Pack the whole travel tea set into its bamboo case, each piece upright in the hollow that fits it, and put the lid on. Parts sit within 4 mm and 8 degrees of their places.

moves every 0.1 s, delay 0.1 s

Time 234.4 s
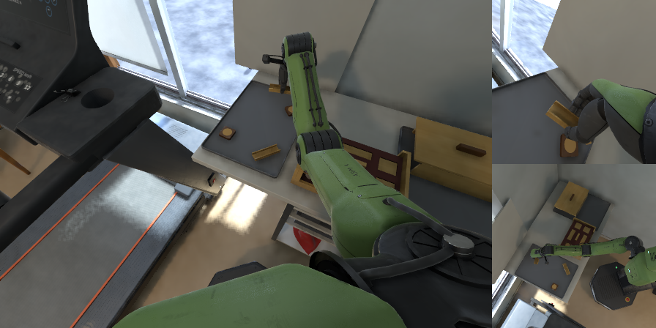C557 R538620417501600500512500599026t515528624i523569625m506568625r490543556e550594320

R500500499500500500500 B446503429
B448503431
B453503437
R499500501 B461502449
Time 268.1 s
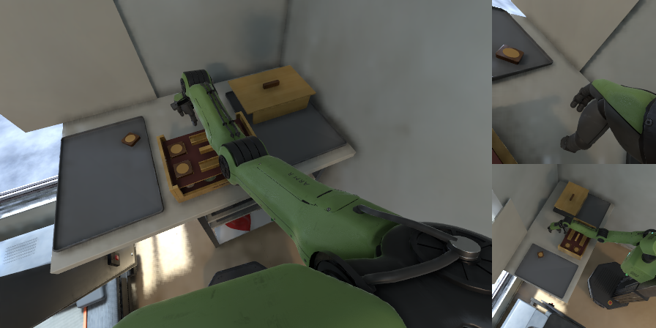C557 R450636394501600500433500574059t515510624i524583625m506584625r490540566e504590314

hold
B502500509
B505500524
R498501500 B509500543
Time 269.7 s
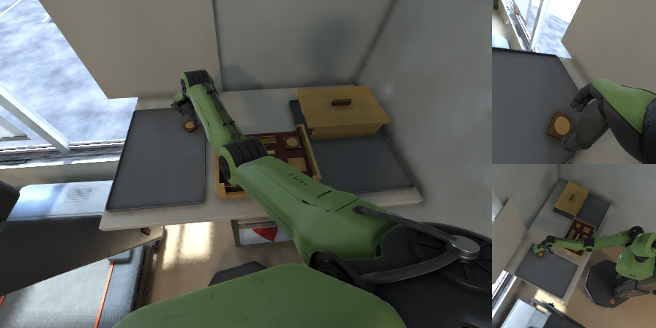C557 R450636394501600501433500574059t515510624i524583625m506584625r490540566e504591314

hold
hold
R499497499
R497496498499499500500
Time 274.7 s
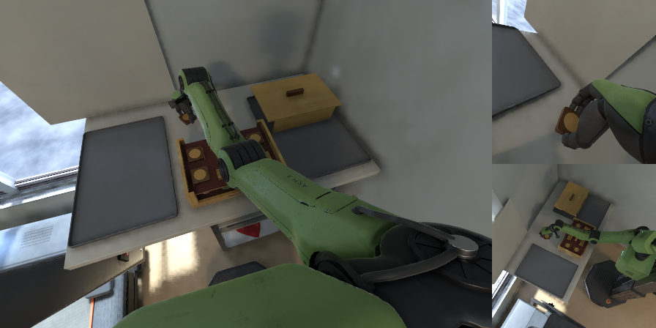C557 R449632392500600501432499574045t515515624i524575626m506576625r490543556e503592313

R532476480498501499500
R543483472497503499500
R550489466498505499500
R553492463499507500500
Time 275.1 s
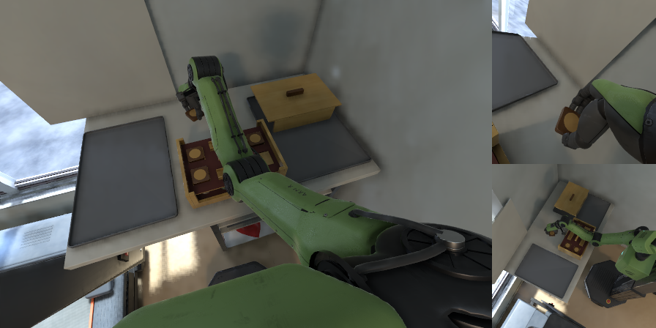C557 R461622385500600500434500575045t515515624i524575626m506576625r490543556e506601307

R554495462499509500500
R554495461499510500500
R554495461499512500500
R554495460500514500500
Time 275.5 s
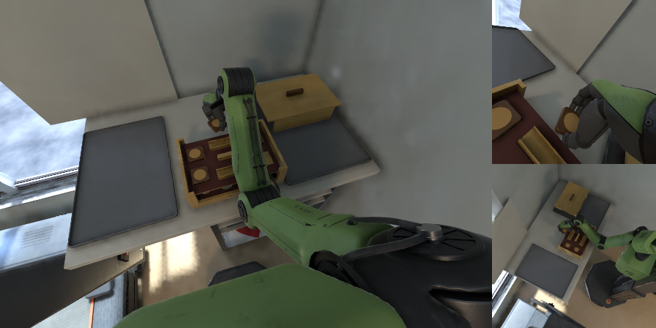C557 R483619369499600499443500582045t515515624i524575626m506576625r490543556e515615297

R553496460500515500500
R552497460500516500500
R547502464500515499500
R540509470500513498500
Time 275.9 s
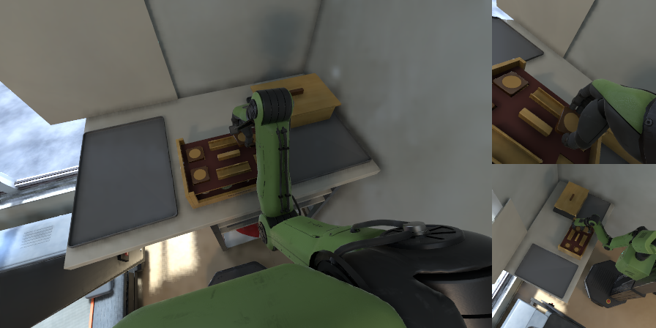C557 R505617353498600501462498593045t515515624i524575626m506576625r490543556e528625287

R527518481499509498500
R516522490498506499500
R507516496
hold
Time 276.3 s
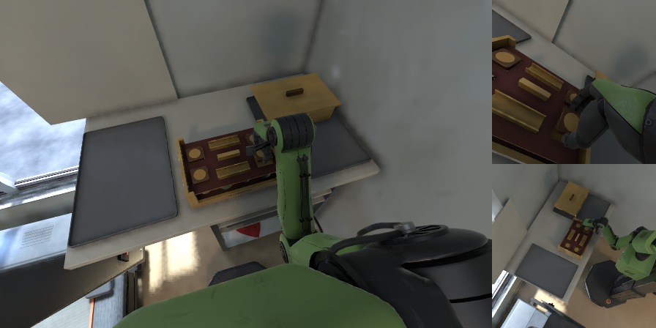C557 R517623344500600501476499597045t515515624i524575626m506576625r490543556e540631277

R500501500
hold
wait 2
R500503500502499499500
R500506500503498499500
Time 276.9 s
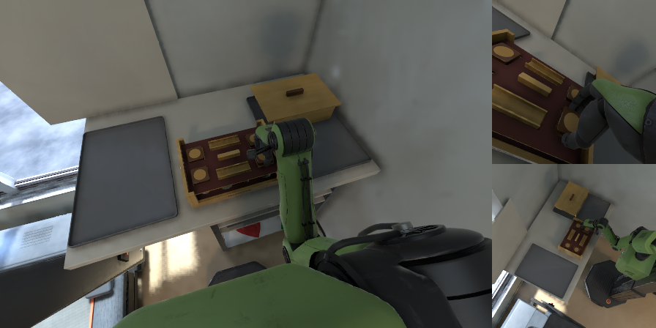C557 R518625344500600500476500597045t515515624i524575626m506576625r490543556e541631276

R500505500
R500503500
R500502501501500500500
hold
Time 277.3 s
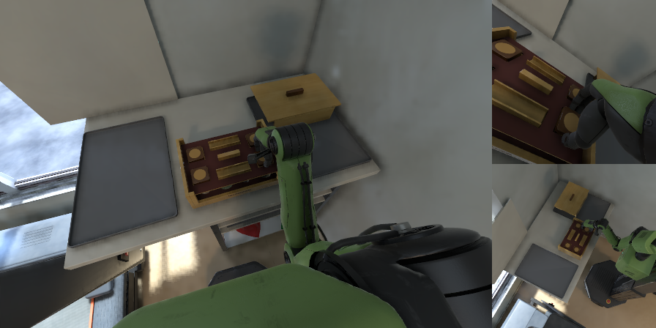C557 R518627344501600503475498597045t515515624i524575626m506576625r490543556e542632273

hold
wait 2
Rt500508499i499496499m500496499
Rt501500500i500499500m500499500
Rt500499500i500502500m500502500
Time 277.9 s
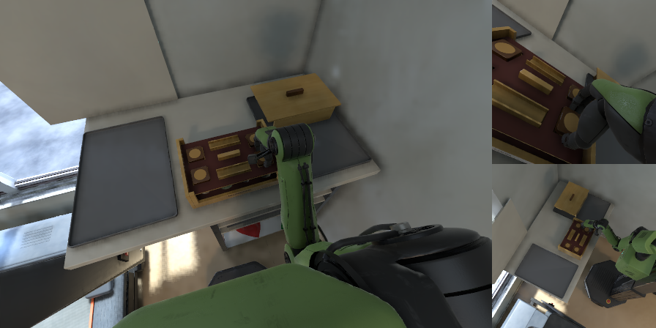C557 R518627344501600503475497597046t515515624i524575625m506577625r490543556e542632273

R500500500t500497500i500503500m500503500
Rt500497500i500504500m500503500
hold
Ri500501500
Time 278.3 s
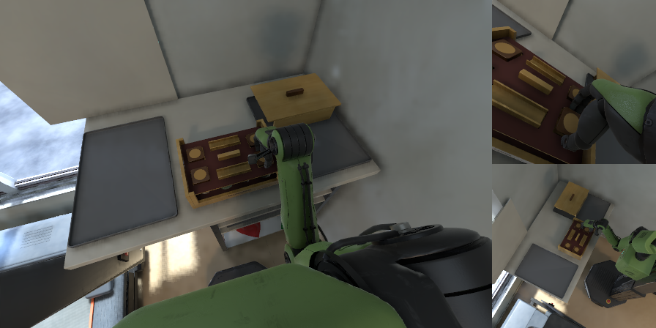C557 R518627344501600503475497597052t515512624i524579625m506580625r490543556e542632273

Rm500501500
R500498500t500499500
R500491500
R500482500t500501500i500502500r500499502
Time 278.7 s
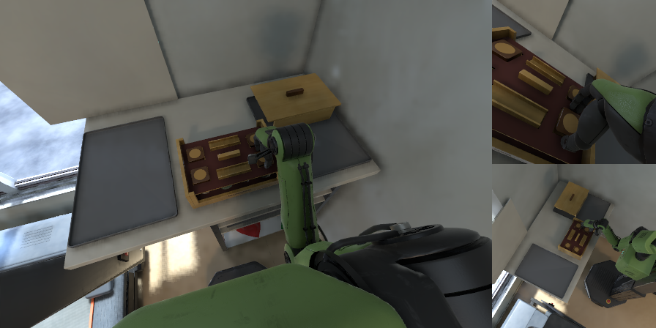C557 R518626344501600503475497597054t515511624i524580625m506581625r490543556e542632273

R500476500r500498506
R500477500501500500500i500501500r500497507
R500485500r500499506
Rt500501500r500500504
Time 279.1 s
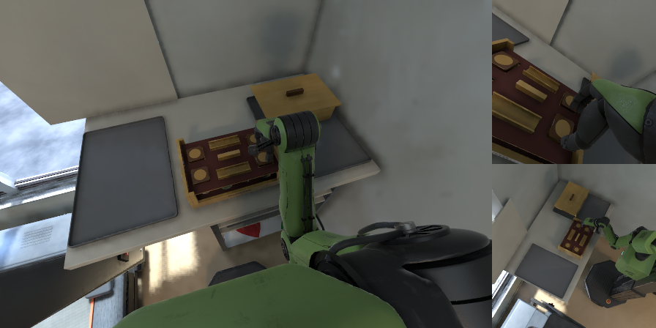C557 R518617344500600504475496597054t515512624i524581625m506581625r490540563e540630280

R500499500
hold
B500500499
B500500489
B500500472
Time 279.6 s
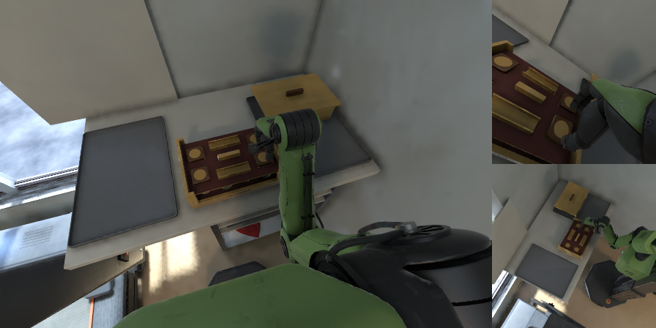C557 R518617344501600504475496597053t515512624i524581625m506581625r490541565e539629281

B500500453
B500500444
B500500443
B500500454
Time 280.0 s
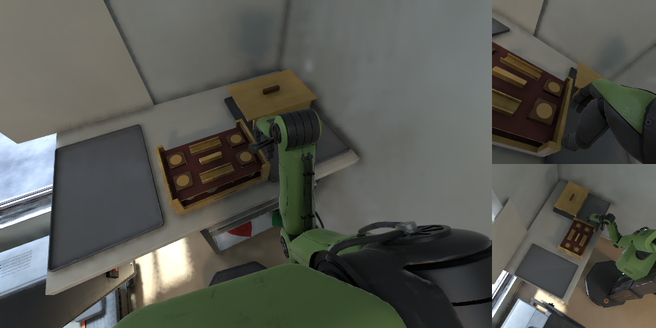C557 R518617344501600504475496597053t515512624i524581625m506581625r490541565e538629282

B500500470
hold
hold
hold
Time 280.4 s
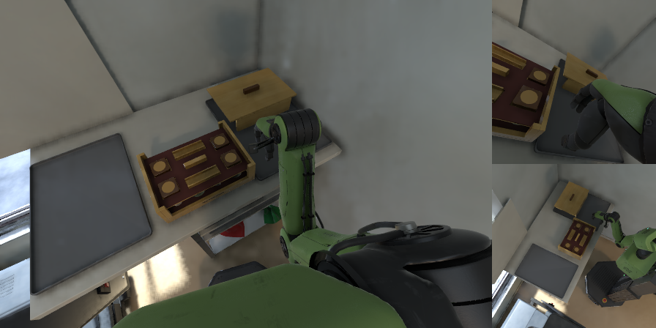C557 R518617344500600504475496597053t515512624i524581625m506581625r490541565e539629281

hold
R500500500
hold
hold
R499495507502500500500
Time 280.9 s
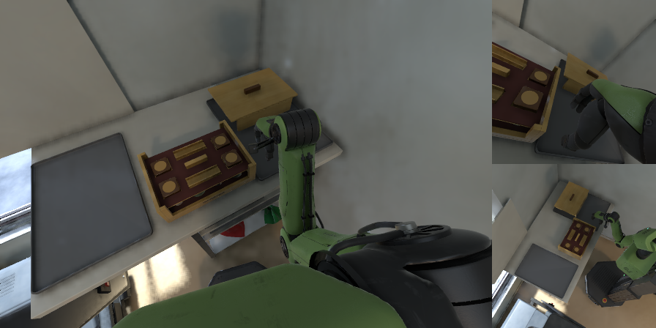C557 R518617344500600504475496597053t515512624i524581625m506581625r490541565e539629281

R498491517504499500500
R496493532503499498500
R494498544500498497500t500505500i500496500m500496500
R493501554499497495500t500512500i500488500m500488500
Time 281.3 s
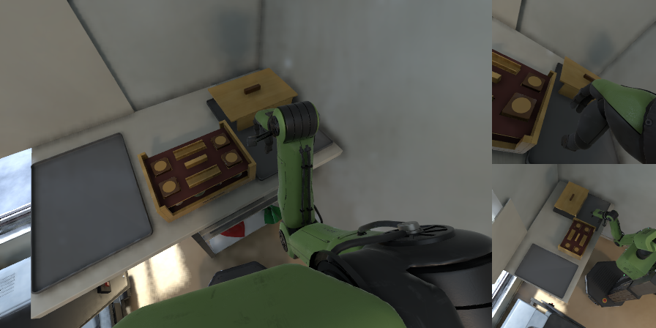C557 R517614351501600508474493596053t515512624i524581625m506581625r490541565e539627286

R493502560499495494500t500512500i500488500m500488500
R493502563500494493500t500510500i500494500m500494500
R493502563501493493500t500502500i500495500m500495500
R493502562501492493500t500502500
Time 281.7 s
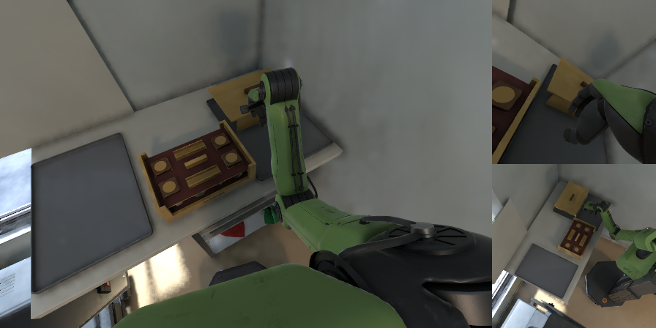C557 R514615375509599506467497594029t515525624i524569626m506569626r490541565e536618301

R494502562501492493500i500498500m500498500
R494502562502492493500t501507499i499496499m500497499r500500499
R494503560502493494500t500501500i500498500m500499500r500499501
R494503553502494495500i500501500
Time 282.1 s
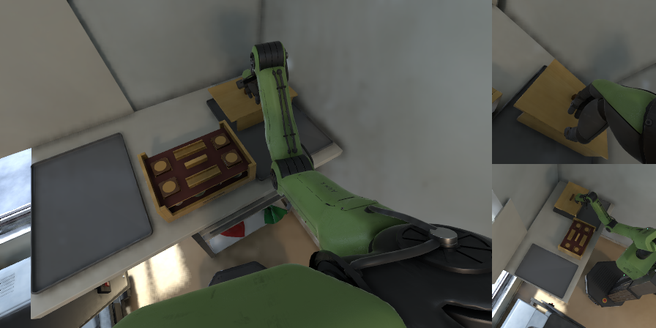C557 R511616401519598508457501590023t515528624i524566625m506566625r490541565e532604316

R494503546503495497500i500502500m500501500r500500501
R495504539504496498500t500499500i500501500
R497506532503497498500
R498506520502498499500
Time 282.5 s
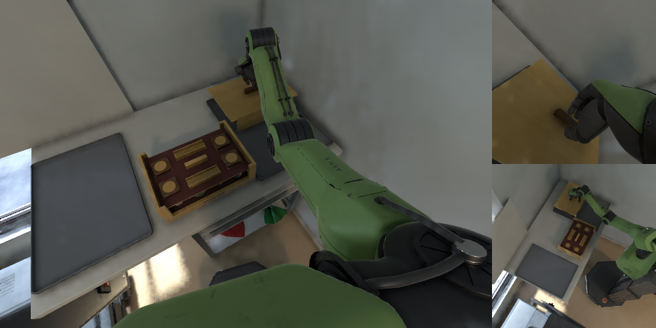C557 R509617421523597512450501587023t515527624i524566625m506566625r490540566e530586327

hold
hold
hold
hold
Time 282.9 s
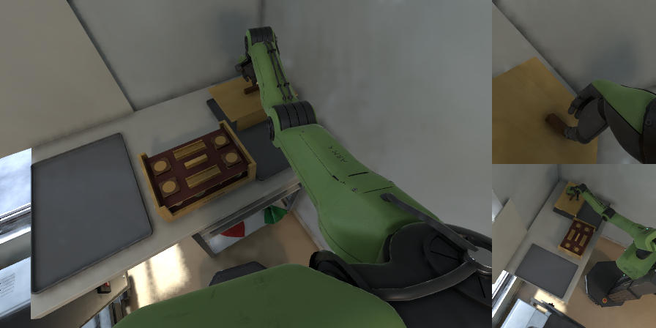C557 R509619426524596513449501586023t515527624i524566625m506566625r490540566e529579330

hold
hold
R501505499
R501510498501500500500
R501515498
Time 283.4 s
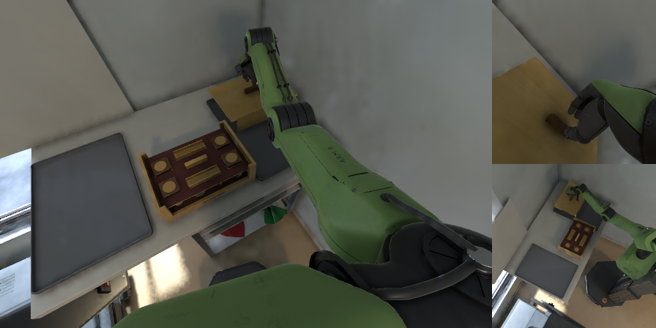C557 R509619426524596514449500586023t515527624i524566625m506566625r490540566e529580330

R501516499t500503500i500496500m500496500
R500513500t500504500i500495500m500495500
R500510500t500504500i500495500m500495500
Rt500499500i500495500m500495500
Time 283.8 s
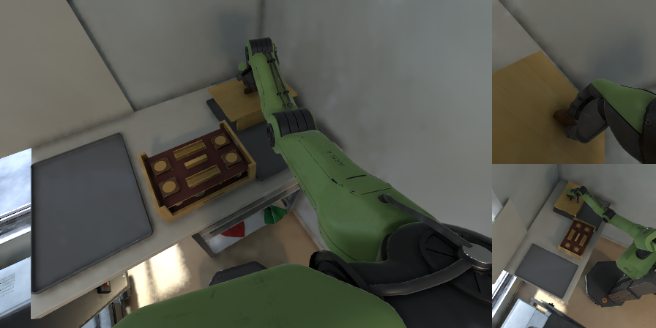C557 R509625426524596515449500586018t515529624i524563625m506562625r490540566e529583329

R500502500t499500500i500499500m500499500
Rt501510497i499496498m500497498r500500498
Rt502521493i498492496m499492495r500500497
Rt503527489i498488495m499489494r500500497
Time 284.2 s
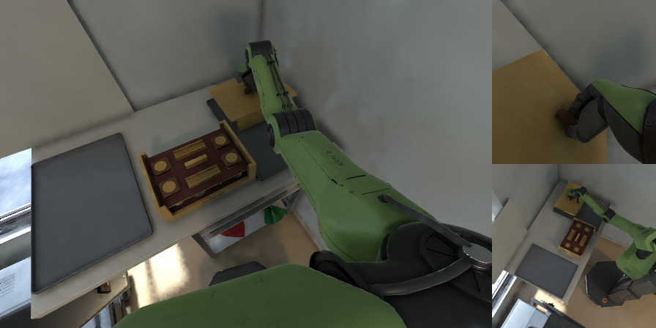C557 R509626426524596515449499586015t515529624i524559625m506559625r490540566e529583329

Rt503522492i499490497m500491496r500500497
Rt502517495i499493498m500493498r500500497
Rt502518494i499492497m500493497r500500497
Rt502521493i498491497m499491496r500500497
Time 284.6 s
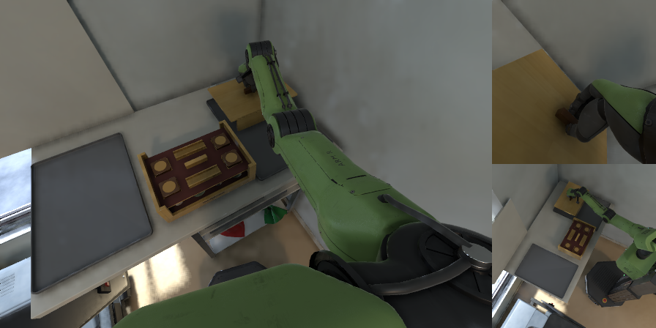C557 R509627426524596515449499586011t515532624i523558625m507558624r490541562e529583329

R500499500t502518494i499492497m499492496r500501497
R500489499r500501497
R500476497501499499500t502516494i499492497m500493496
R501460491t501518494m500492496r500501498
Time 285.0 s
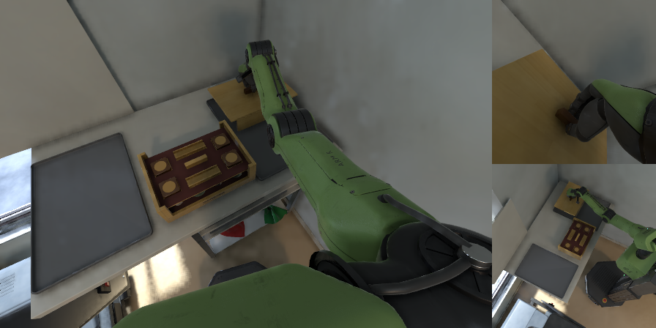C557 R509626425524596514449500586011t515532624i524558625m506558624r490541558e529584328

R503451483t501521492i498490496m500491495
R504450477500501500500t501523491i498488495m499490495r500501499
R505454474499502501500t502524490m499489495
R505461475t502526490i497487495m499488495
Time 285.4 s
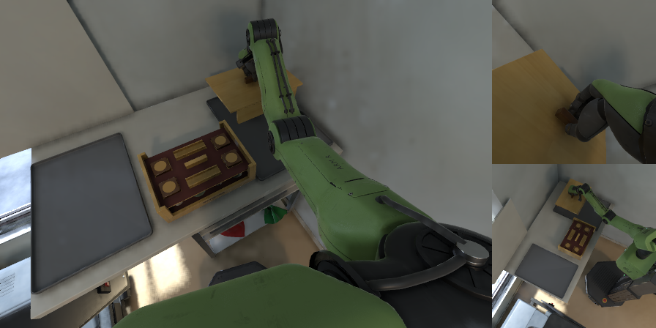C557 R510609419524596516448499586011t515533624i524558625m507558624r490542556e530587327

R505468479
R504481487499501500500
R502491495
hold
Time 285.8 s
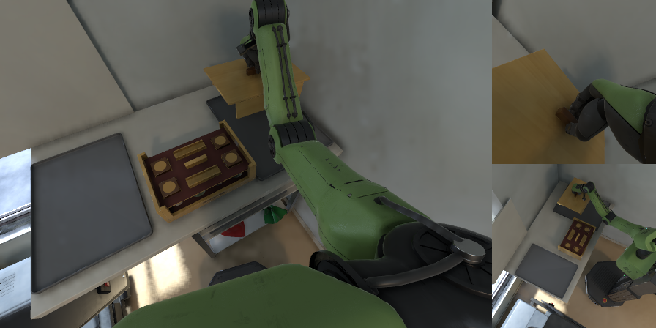C557 R512597411524596514450500586010t516533624i523559625m507558625r490543556e530589326

hold
B499500501
B493500508
B482500522
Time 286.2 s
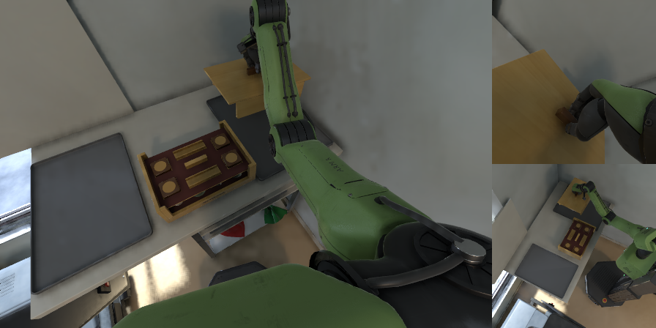C557 R512596411524596514450500587010t515533624i523559625m507559625r490543556e531589326

R499497498 B468499538
R498495496 B456498552
Rt501525490m498487493 B446497563
R499496497 B439496571
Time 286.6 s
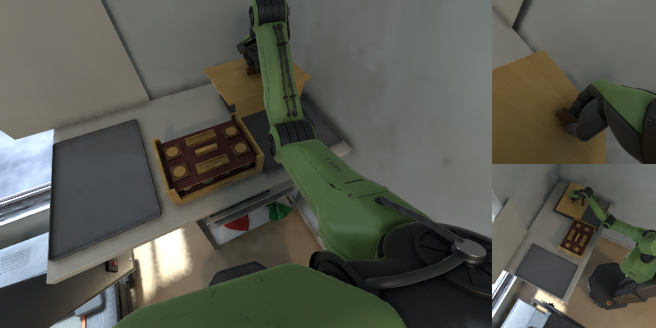C557 R512597411524596513450500587010t516533624i523559625m507558625r490543556e530588325

R500497498 B436496573
B437496573
B440496570
B446497563
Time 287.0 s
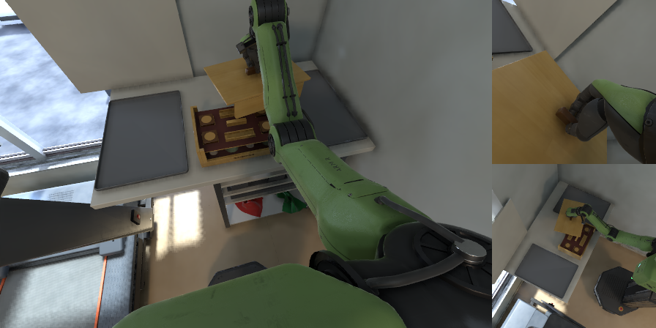C557 R512596411524596514450500587010t515533624i522559625m505558624r490543556e530588326

B455498551
B466498538
R501499501 B480499524
Rt500525490i499486495m501488494 B492499510
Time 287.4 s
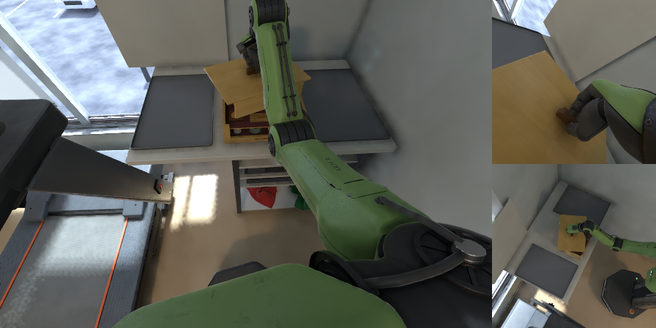C557 R511596411524596514450500587010t515533624i522559625m505558624r490543556e530589327

R501500502 B500499511
B501499526
B500499545
R496497498 B500499559
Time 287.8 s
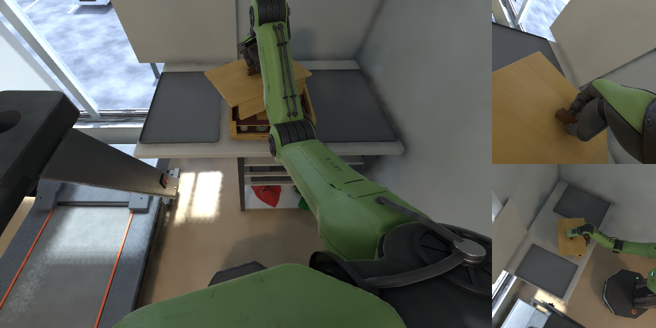C557 R512597411524596514450500587010t514533624i524558625m507558625r490543556e530589325

B500499567
R499498500 B500499571
B500499570
B500499564
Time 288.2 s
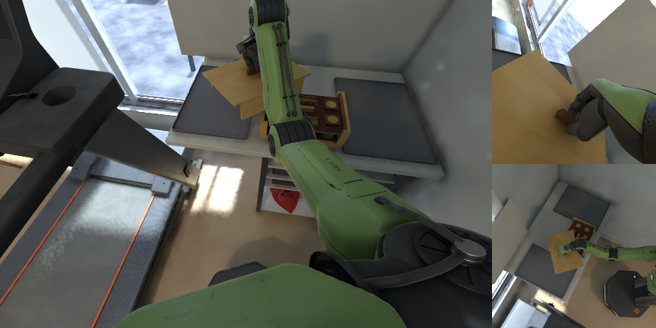C557 R511596411524596514450500587010t514533624i524557625m507559625r490543556e528589326

B500499556
B500499544
B501499528
R502498499
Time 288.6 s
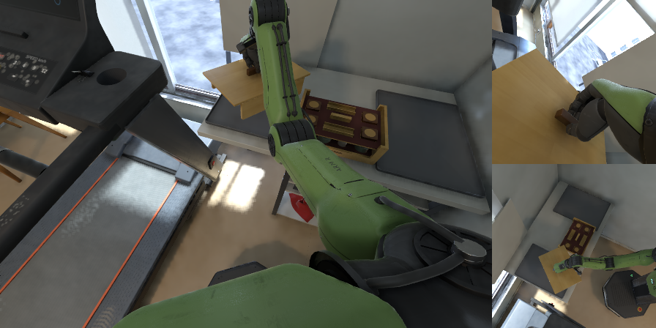C557 R512596411524596514450500587010t514533624i524557625m507559625r490543556e531588326

R503498499
Rt503526490i498489496m498487494
hold
hold
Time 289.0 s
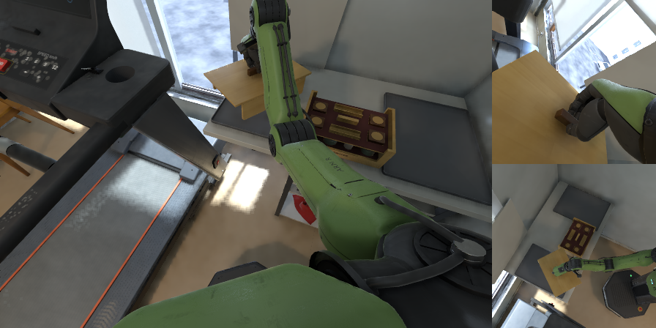C557 R512597411524596514450500587010t514533624i524557625m506559625r490543556e530589326

R500497499 B500500500
R507493497501501499500i497488495m500487493
R517489494502502499500
R530491489502505498500
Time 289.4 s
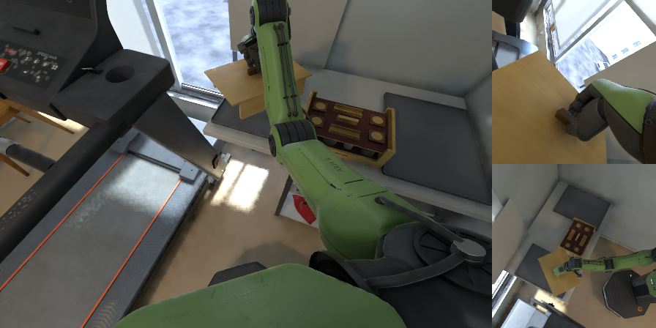C557 R513596411524596514450500587010t514533624i524558625m505559625r490543556e531589326

R541494486501509498500
R548498485500512498500
R551498484500513498500
R552499483500515498500
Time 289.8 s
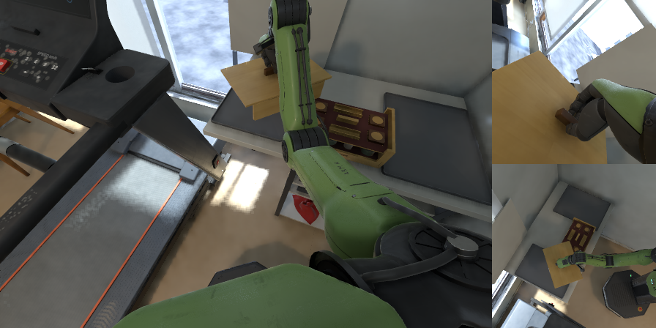C557 R528594406528595513461499592010t514533624i523558625m506558625r490543556e540593324

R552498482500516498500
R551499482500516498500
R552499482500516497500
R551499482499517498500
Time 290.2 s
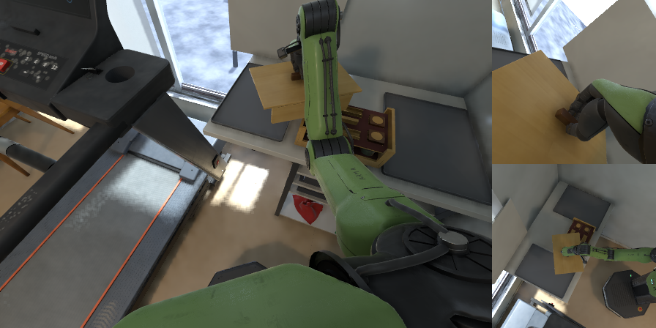C557 R550594399533594507482499598010t514533624i523558625m506558625r490543556e554597322

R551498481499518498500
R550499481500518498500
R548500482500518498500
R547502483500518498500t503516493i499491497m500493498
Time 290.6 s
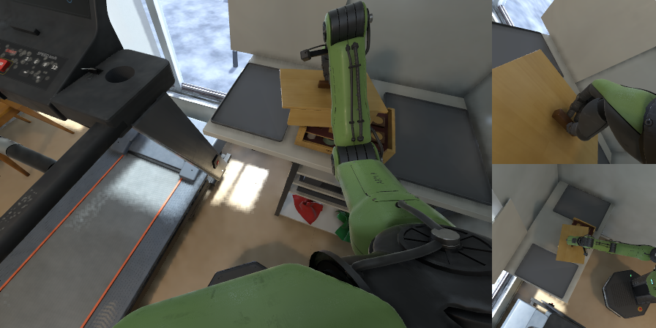C557 R571594392536593498507500600000t515544621i522553623m505552621r490543556e569597318

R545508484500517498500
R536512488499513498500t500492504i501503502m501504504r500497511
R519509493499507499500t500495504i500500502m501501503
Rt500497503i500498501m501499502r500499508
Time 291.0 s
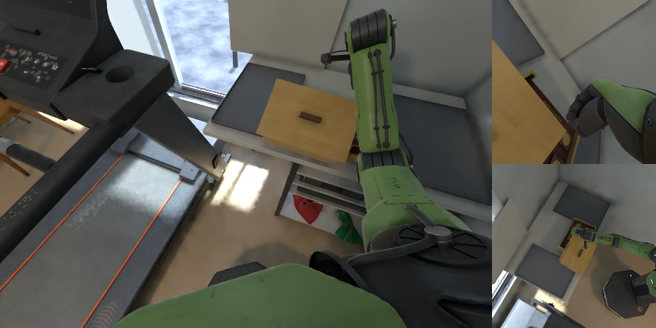C557 R589597386537592489531499595000t515544621i523553624m506551623r490541558e581597313

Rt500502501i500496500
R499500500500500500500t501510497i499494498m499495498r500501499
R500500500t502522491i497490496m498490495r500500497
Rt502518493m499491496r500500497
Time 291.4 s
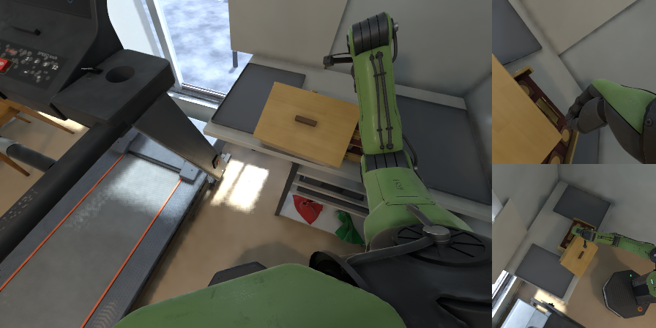C557 R590597385537592488533499594000t515542624i524551625m507551625r490540566e583597312

R498495493505504500500t501507497i499496498m500497498r500500497
R496489483513509501500t501502499i500498499m501499499r500500497
R492488471520513503500m500499499r500500497
R490492462525515504500t500503499i500498500m500499500
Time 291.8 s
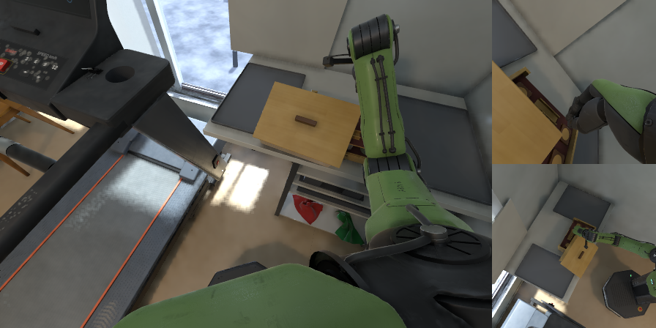C557 R590596383536593491536495593000t515543624i523551625m506550625r490540562e585598309

R489496459526513505500t500500499i500501500m500501500
R490497460524509504500t500493500i501507500m500508500r500500503
R492498471515505503500t499487500i501513500m500513500r500500506
R496500487506502502500t500487501i500514501m500513501
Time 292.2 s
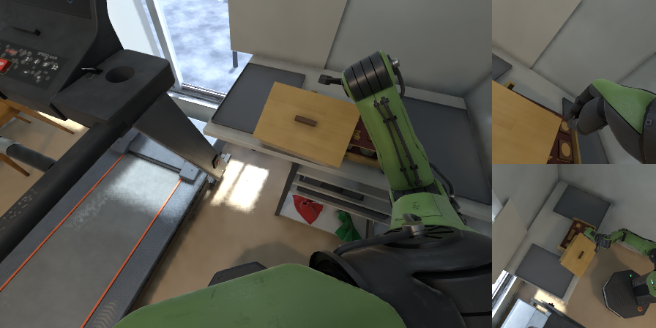C557 R586593367530593522555464576000t515541623i524553625m506553625r490540561e599600294

Ri499508500
Rm500503500
R500500500
hold
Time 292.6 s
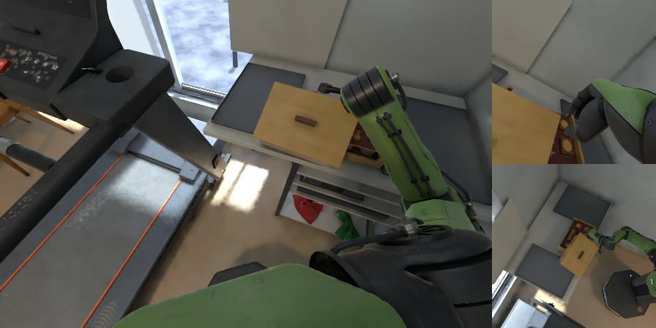C557 R585593364529592527557461573022t515528624i523566626m506565626r490540566e602600291

hold
hold
R500500499
hold
hold
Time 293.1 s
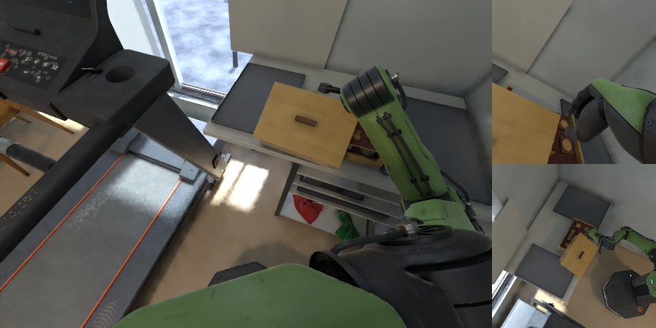C557 R585593364529592526557461573023t515528624i523566625m506565625r490540566e602600291

hold
B500500502
B500500514
B500500532
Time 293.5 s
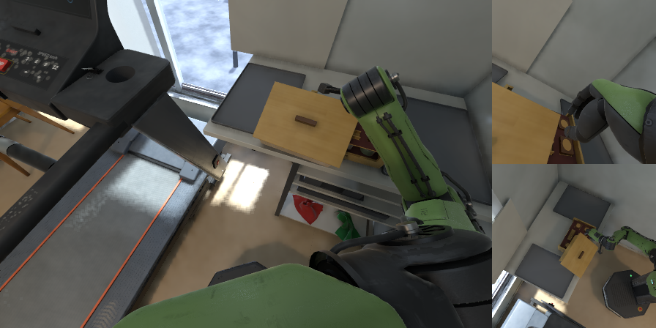C557 R585593364529592526557461573023t515528624i523566625m506565625r490540566e602600291

R498500501 B500500550
B500500559
B500500559
R500499500 B500500549
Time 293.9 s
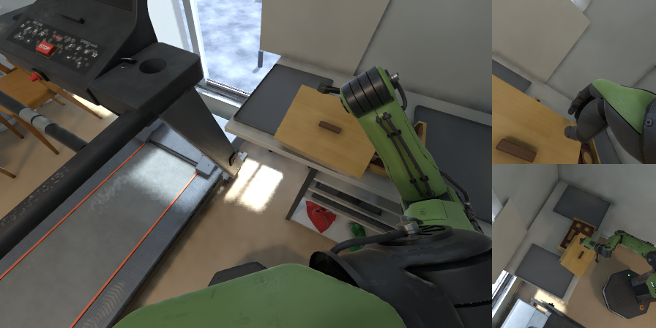C557 R584593364529592526557462573023t515528624i523566625m506565625r490540566e603600289

B500500531
B500500512
R501500499
hold
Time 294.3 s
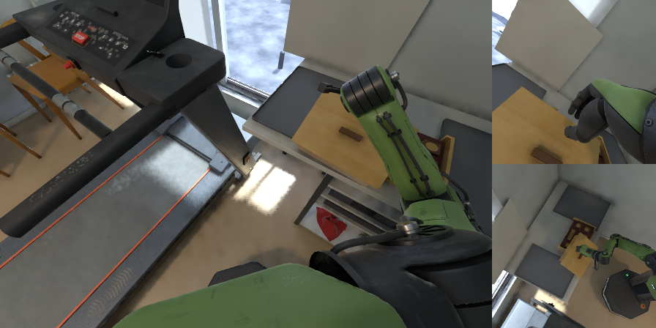C557 R584593364529592526557462573023t515528624i523566625m506565625r490540566e601600291

hold
hold
hold
R500503500e500503500
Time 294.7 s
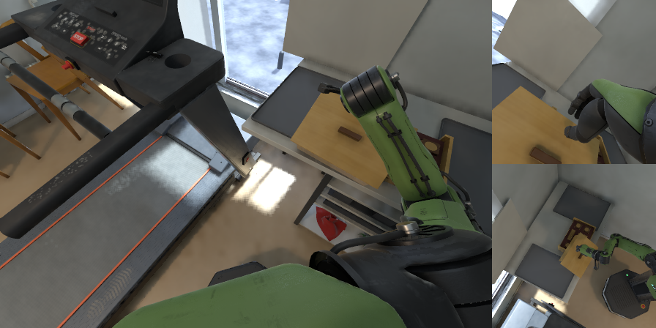C557 R584593364529592526557461573023t515528624i523566625m506565625r490540566e602600291

R500510500e500511500
R500519500e500518499
R500524500e501522498
R500524500e501522499
